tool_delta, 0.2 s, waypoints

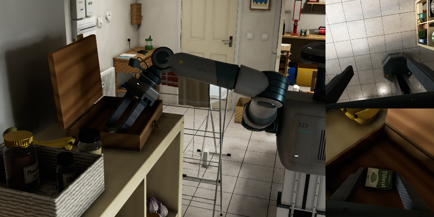R -141 469 1170, -57 77 -29, -45 0 90, 74. L 674 450 900, 0 100 0, -95 0 31, 128. Camera 1973, 0 33 95, 100 -1 0

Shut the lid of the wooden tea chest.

R513502485496504502500 L500500500500500500500
